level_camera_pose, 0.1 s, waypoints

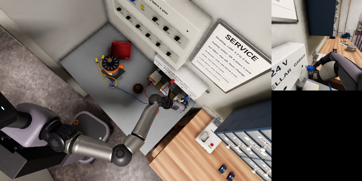R 273 939 208, 58 63 52, 67 0 -74, 3, tips 13 29 105, 13 51 106, 5 38 53, -8 36 47. Base. Camera 1154, 1 96 27, 100 -1 0
R568735302558563552567500426003t500500500i500500500m500500500r500500500 B500500500

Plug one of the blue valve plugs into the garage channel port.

R568735302557563552568500426000t501508498i501493498m500500501r500498502
